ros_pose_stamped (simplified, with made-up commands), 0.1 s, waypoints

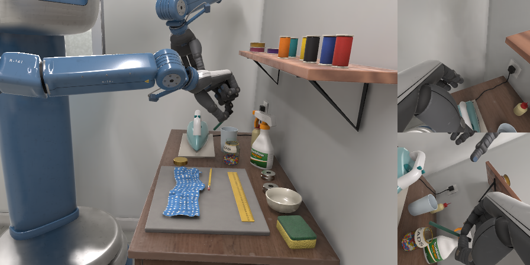R 654 282 179, 43 49 -76, -29 87 40, 0, tips 24 54 154, 26 75 157, 9 64 89, -15 61 80, -31 59 73. L 427 411 273, 38 17 -91, 65 -75 13, 136, tips 21 15 175, 30 -148 177, 6 -149 178, -18 -150 173, -40 -147 146. Camera 1187 -513 401, -61 74 -28, 76 65 4
right_pose: {position: {x: 0.6541, y: 0.2821, z: 0.1790}, orientation: {x: -0.092, y: 0.933, z: 0.237, w: 0.255}}
right_gripper: {position: 0.0000}
right_thumb: {thumb_x: 0.0242, thumb_y: 0.0542, thumb_z: 0.1544}
right_index: {index_x: 0.0265, index_y: 0.0753, index_z: 0.1566}
right_middle: {middle_x: 0.0093, middle_y: 0.0642, middle_z: 0.0894}
right_ring: {ring_x: -0.0147, ring_y: 0.0609, ring_z: 0.0796}
right_little: {little_x: -0.0313, little_y: 0.0591, little_z: 0.0725}
left_pose: {position: {x: 0.4273, y: 0.4113, z: 0.2727}, orientation: {x: -0.911, y: -0.353, z: -0.213, w: 0.010}}
left_gripper: {position: 0.1363}
left_thumb: {thumb_x: 0.0214, thumb_y: 0.0155, thumb_z: 0.1753}
left_index: {index_x: 0.0299, index_y: -0.1485, index_z: 0.1770}
left_middle: {middle_x: 0.0057, middle_y: -0.1490, middle_z: 0.1779}
left_ring: {ring_x: -0.0178, ring_y: -0.1499, ring_z: 0.1726}
left_little: {little_x: -0.0399, little_y: -0.1471, little_z: 0.1458}

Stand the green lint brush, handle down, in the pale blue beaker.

right_pose: {position: {x: 0.6174, y: 0.3509, z: 0.1941}, orientation: {x: -0.259, y: 0.874, z: 0.269, w: 0.311}}
right_thumb: {thumb_x: 0.0252, thumb_y: 0.0602, thumb_z: 0.1514}
right_index: {index_x: 0.0274, index_y: 0.0703, index_z: 0.1536}
right_middle: {middle_x: 0.0093, middle_y: 0.0642, middle_z: 0.0893}
right_ring: {ring_x: -0.0141, ring_y: 0.0606, ring_z: 0.0795}
right_little: {little_x: -0.0306, little_y: 0.0590, little_z: 0.0726}
left_pose: {position: {x: 0.4265, y: 0.4107, z: 0.2733}, orientation: {x: -0.911, y: -0.353, z: -0.214, w: 0.009}}
